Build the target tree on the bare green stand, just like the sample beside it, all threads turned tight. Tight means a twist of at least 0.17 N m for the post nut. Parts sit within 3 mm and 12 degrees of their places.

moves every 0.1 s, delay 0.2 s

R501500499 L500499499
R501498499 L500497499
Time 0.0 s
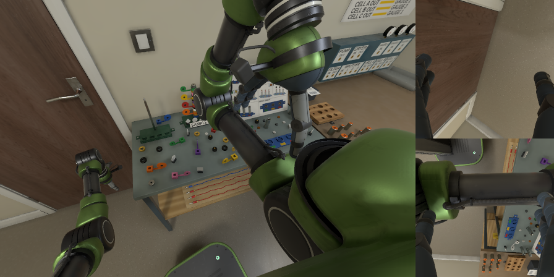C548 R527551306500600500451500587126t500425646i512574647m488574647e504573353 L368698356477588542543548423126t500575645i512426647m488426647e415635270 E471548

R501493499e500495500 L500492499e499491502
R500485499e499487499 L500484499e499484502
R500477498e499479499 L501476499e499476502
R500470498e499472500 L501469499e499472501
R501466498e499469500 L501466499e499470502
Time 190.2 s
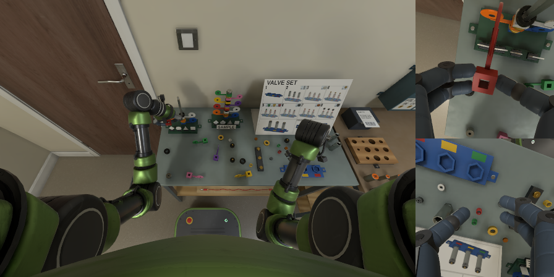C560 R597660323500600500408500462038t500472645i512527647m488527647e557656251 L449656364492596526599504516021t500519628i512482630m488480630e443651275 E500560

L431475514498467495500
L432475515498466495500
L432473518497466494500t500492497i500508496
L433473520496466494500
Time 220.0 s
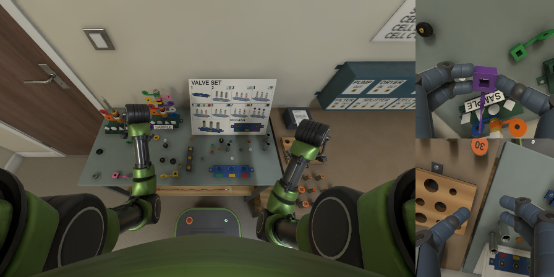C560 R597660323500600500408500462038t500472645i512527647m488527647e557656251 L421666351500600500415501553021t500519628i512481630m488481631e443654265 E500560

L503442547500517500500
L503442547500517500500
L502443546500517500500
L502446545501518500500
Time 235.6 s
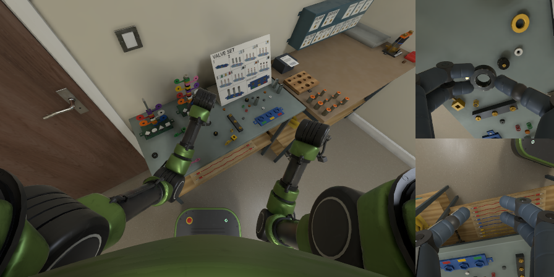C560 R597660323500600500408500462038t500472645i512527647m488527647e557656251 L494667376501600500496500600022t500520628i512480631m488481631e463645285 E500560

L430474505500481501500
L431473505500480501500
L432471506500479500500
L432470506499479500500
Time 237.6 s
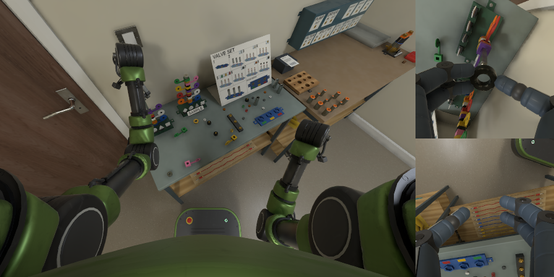C560 R597660323500600500408500462038t500472645i512527647m488527647e557656251 L422634384500600500423500563022t500520629i512480631m488481631e440633307 E500560

L501499498
hold
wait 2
L501503500
L500506500
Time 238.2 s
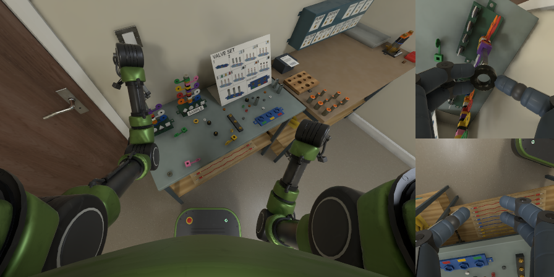C560 R597660323500600500408500462038t500472645i512527647m488527647e557656251 L422634384500600500423500563022t500520629i512480631m488481631e440633307 E500560

L500513500
L500519499
L500524499501500499500
L500526499503500497500
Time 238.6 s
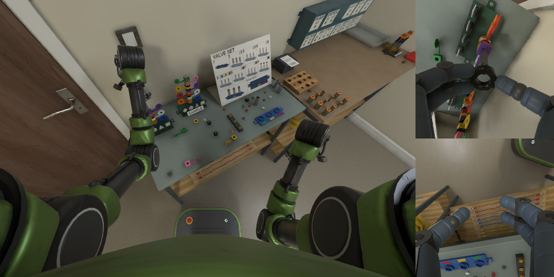C560 R597660323500600500408500462038t500472645i512527647m488527647e557656251 L422637385500600500423500563022t500520629i512480631m488481631e441634306 E500560

L500526498508500493500
L500527498514500489500
L499526498518500485500
L499526499520500483500
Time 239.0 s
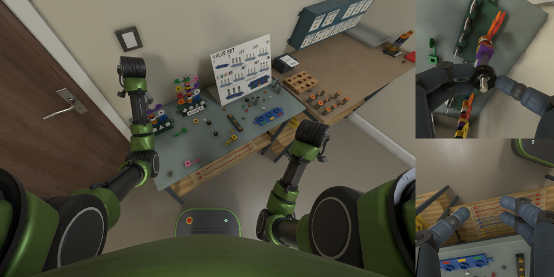C560 R597660322500600500408500462038t500472645i512527647m488527647e557656251 L422646385504600505423500563022t500520629i512480631m488481631e440638301 E500560

L500525499521500483500
L501524499520500483500
L501522499517500486500
L500519500512500490500
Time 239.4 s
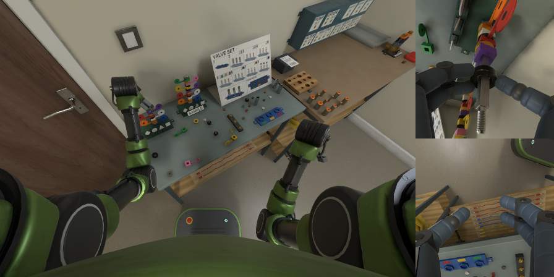C560 R597659323500600500408500462038t500472645i512527647m488527647e557656251 L423654385522594526423500564022t500520629i512480631m488481631e438645289 E500560

L500512500
Li500508496
hold
L500501500501500500500
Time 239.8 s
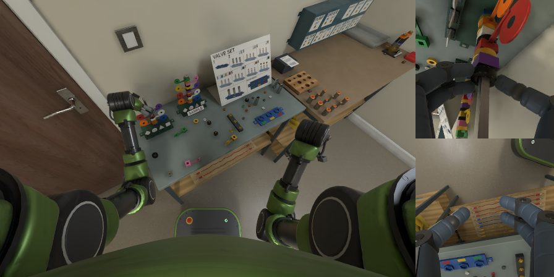C560 R597659323500600500408500462038t500472645i512527647m488527647e557656252 L423660386532587538423500564021t500519628i512480631m488482631e437650278 E500560

hold
hold
hold
L500500499t500497499i500504498m500503498
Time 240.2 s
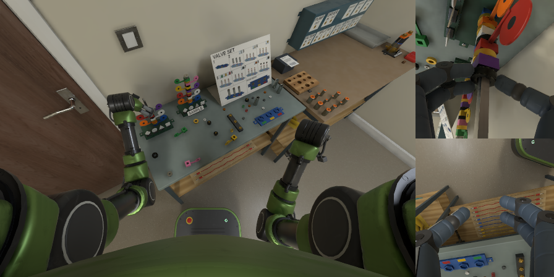C560 R597660323500600500408500462038t500472645i512527647m488527647e557656251 L423660386532586539423500563022t500519628i512480630m488482631e437650278 E500560

L500499499t500499500i500501500m500501500
L500498499t500502500i500499500m500498500
L499497498t500503500i500497500m500497500
L498492495499498501500t500504500i500496500m500495500
L497486492498496502500t500507500i500493500m500492500
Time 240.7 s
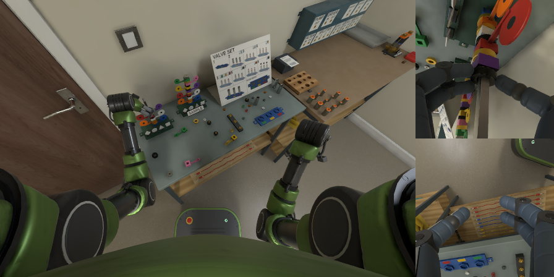C560 R597660323500600500408500462038t500472645i512527647m488527647e557656251 L423660385532586539423500563023t500520629i512479631m488481631e437650278 E500560

L497479487495492504500m500493500
L498475483492487505500t500505501
L503476480490484506500
L509481479490482507500
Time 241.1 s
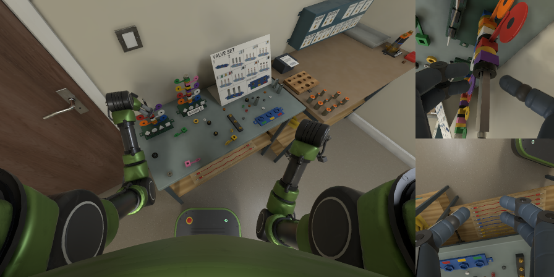C560 R597660323500600500408500462038t500472645i512527647m488527647e557656251 L422656383529588538420500560036t500527629i512473631m488474631e437650278 E500560

L516490478490482507500
L522497477491482507500
L528505477492483506500
L535513476493485506500
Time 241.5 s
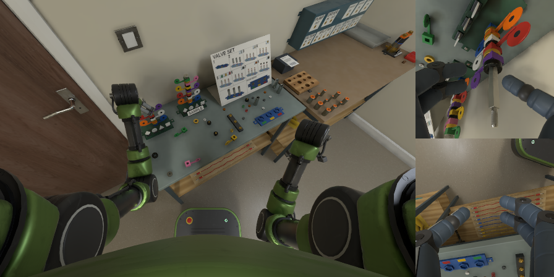C560 R597660323500600500408500462038t500472645i512527647m488527647e557656251 L424650377516593533410500545040t500529630i512472631m488472631e440649281 E500560

L544520476494487504500
L552525476494490503500
L558525479494494501500
L562524481494499501500
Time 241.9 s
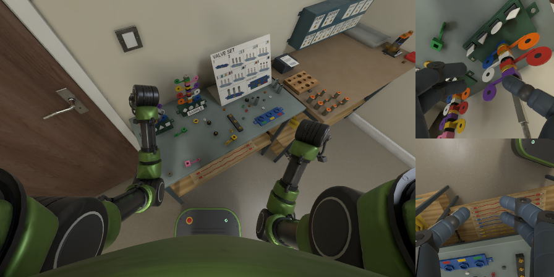C560 R597660323500600500408500462038t500472645i512527647m488527647e557656251 L436655369503596526404496526040t500529630i512472631m488472631e448651278 E500560

L565521485495505500500
L567519488496510500500
L568516490497513499500
L569514492498515500500
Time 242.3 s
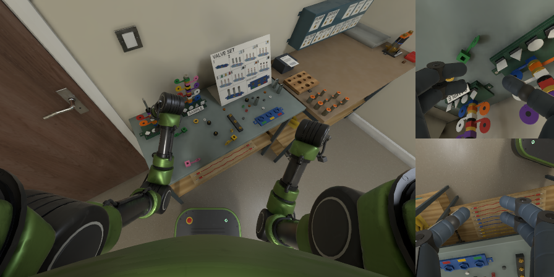C560 R597660323500600500408500462038t500472645i512527647m488527647e557656251 L454662364502598521403496525040t500529630i512472631m488472631e452651275 E500560

L569512494498516500500
L570510496497517500500
L570509498496516500500
L571508499496515501500
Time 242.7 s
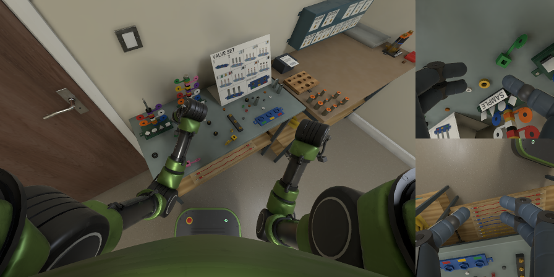C560 R597660323500600500408500462038t500472645i512527647m488527647e557656251 L476667361504598517408497540040t500529630i512472631m488472631e458651274 E500560

L570507500495515501500
L570507500495514502500
L570507500494514503500
L570507499493513503500
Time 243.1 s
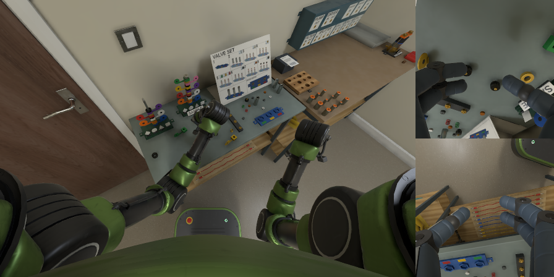C560 R597660323500600500408500462038t500472645i512527647m488527647e557656251 L499670361505599512417498555040t500529630i512472631m488472631e466648278 E500560

L568507499493512503500
L564507499494511503500
L551506499496509502500
L536505499498506501500
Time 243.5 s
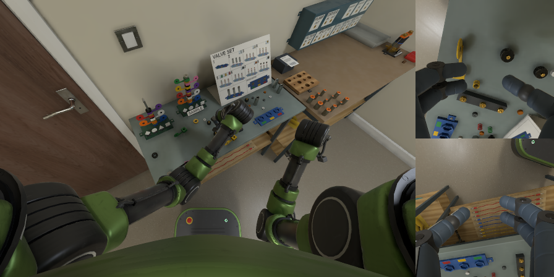C560 R597660323500600500408500462038t500472645i512527647m488527647e557656251 L522673361502600504426499567040t500529630i512472631m488472631e479641285 E500560

L520503499
hold
hold
hold
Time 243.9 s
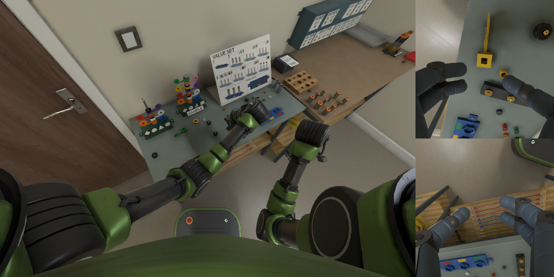C560 R597660323500600500408500462038t500472645i512527647m488527647e556656251 L536675361500600500431500573040t500529630i512472631m488472631e487634288 E500560

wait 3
L498499500
hold
hold
L498499499
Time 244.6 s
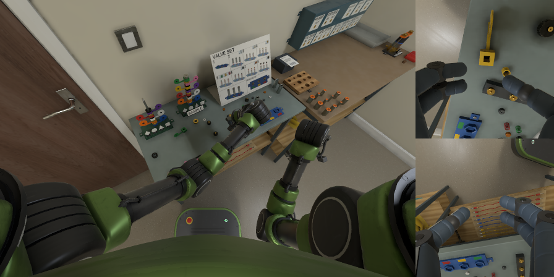C560 R597660323500600500408500462038t500472645i512527647m488527647e557656251 L536675361500600500432500573040t500529630i512472631m488472631e488634288 E500560

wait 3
L499503499
L499509499
L499520500
L498529500
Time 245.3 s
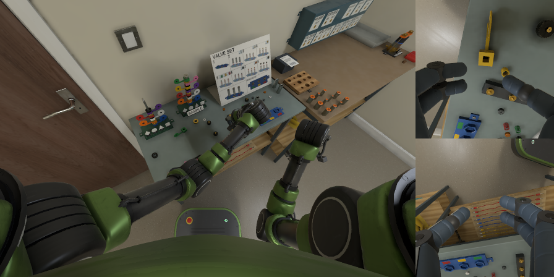C560 R597660323500600500408500462038t500472645i512527647m488527647e557656251 L536675361500600500432500573040t500529630i512472631m488472631e487634288 E500560

L498535500
L498537500
L499530500
L499522499
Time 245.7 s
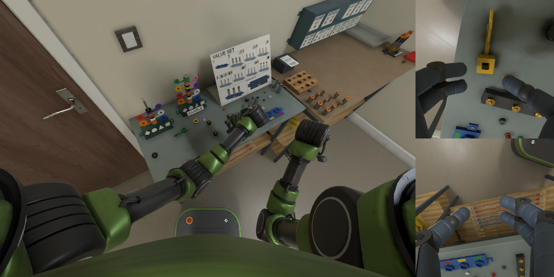C560 R597660323500600500408500462038t500472645i512527647m488527647e557656251 L536685361500600500432500573040t500529630i512472631m488472631e487635288 E500560

L499512499
hold
hold
hold
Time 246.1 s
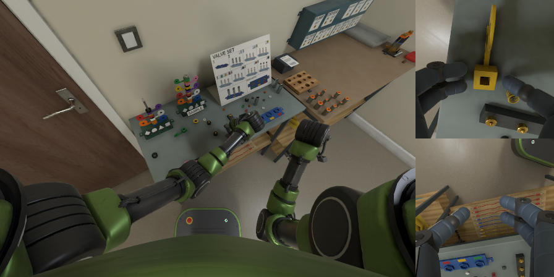C560 R597660323500600500408500462038t500472645i512527647m488527647e557656251 L536692361500600500431500573040t500529630i512472631m488472631e486635287 E500560

hold
Lt500495500i500505500m500505500
hold
Lt500495500i500505500m500505500
Lt500495500i500505500m500505500
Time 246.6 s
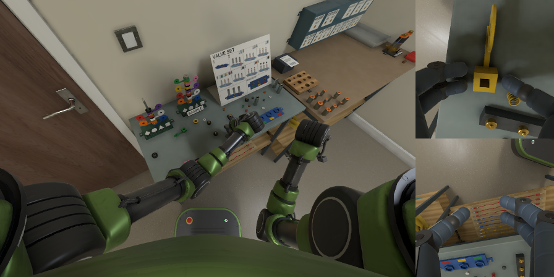C560 R597660323500600500408500462038t500472645i512527647m488527647e557656251 L536692361500600500432500573036t500527630i512474631m488474631e486635287 E500560

Lt500495500i500505500m500505500
Lt500495500i500505500m500505500
Lt500495500i500505500m500505500
Lt500499499i500501499m500501499
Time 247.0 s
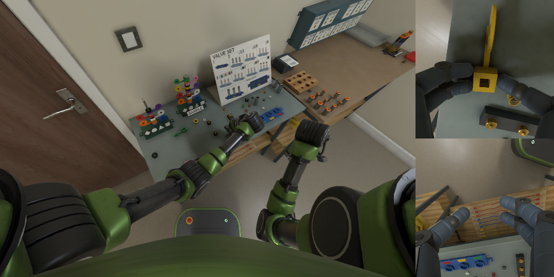C560 R597660323500600500408500462038t500472645i512527647m488527647e557656251 L536692361500600500432500573024t500521630i512480631m488480631e486635287 E500560

Lt500496497i500503498m500503498
Lt500492495i500505497m500506497
Lt500490494i500507497m500508496
hold
L498496500500502501500t500491496i500507497
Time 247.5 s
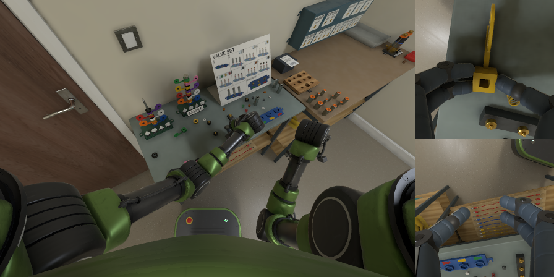C560 R597660323500600500408500462038t500472645i512527647m488527647e557656251 L536692361500600500432500573021t500519629i512481630m488481631e486635287 E500560

L496493501500504501500
L488483505500508500500
L476471510500511500500
L464459516500513500500
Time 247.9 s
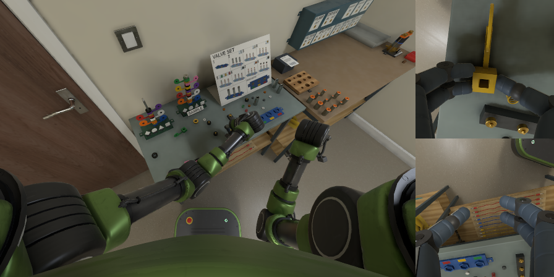C560 R597660323500600500408500462038t500472645i512527647m488527647e557656251 L535691362500600500433500575021t500519628i512481630m488481630e486635287 E500560

L456453520500512500500
L452450522500510500500
L450450523501508500500
L449450523501508500500
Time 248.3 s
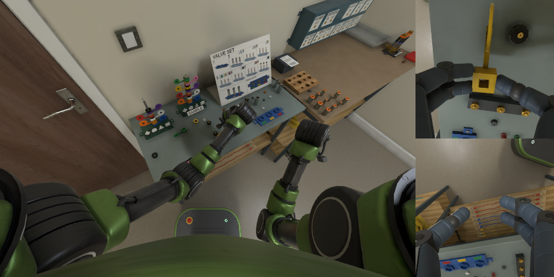C560 R597660323500600500408500462038t500472645i512527647m488527647e557656251 L524679367500600500444500583021t500519628i512481630m488481630e481638287 E500560

L449451523500508500500
L449451523500508500500
L449450524500507501500
L449450524500507501500
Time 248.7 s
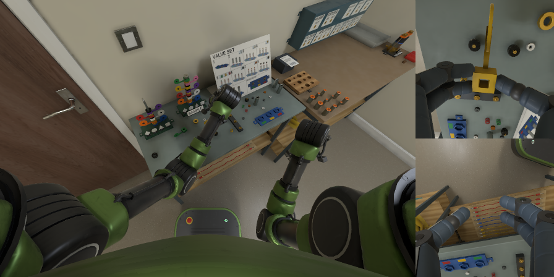C560 R597660323500600500408500462038t500472645i512527647m488527647e557656251 L508663375500600500452500588021t500519628i512481630m488481630e474639291 E500560

L449450524500507501500
L448451523500507500500
L448450523500507500500
L449452523500508500500
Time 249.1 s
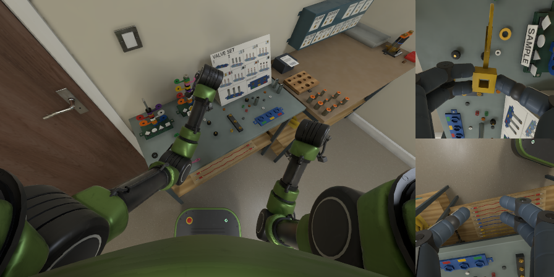C560 R597660323500600500408500462038t500472645i512527647m488527647e557656251 L492647383500600500459500591021t500519628i512481630m488481630e469636298 E500560

L450454523500509500500
L456462520501509500500
L465473515501508500500
L477485509
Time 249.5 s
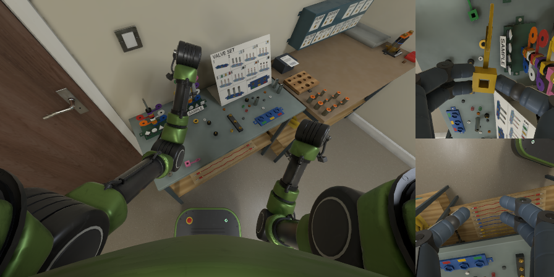C560 R597660323500600500408500462038t500472645i512527647m488527647e557656251 L476632391500600500468500595021t500519628i512481630m488481630e464630307 E500560

L488493504500503500500
hold
hold
hold
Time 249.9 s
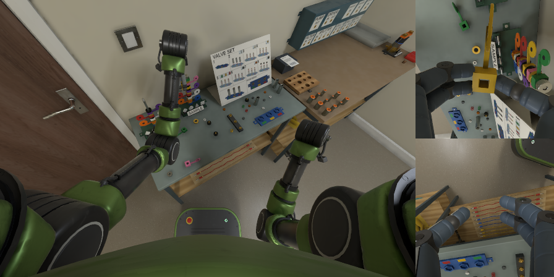C560 R597660322500600500408500462038t500472645i512527647m488527647e557656251 L469627394500600500473500596021t500519628i512481630m488481630e459627312 E500560

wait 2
Lt500492497i500508497 B501500505
B502501518
B504503536
B506504551
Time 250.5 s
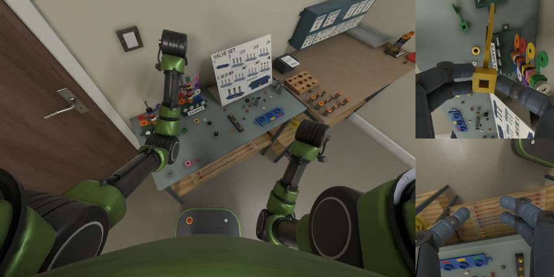C560 R597660323500600500408500462038t500472645i512527647m488527647e557656251 L468627394500600500474500596021t500519629i512481630m488481630e459627313 E500560

B508505559
B508505560
B507504553
B505502541
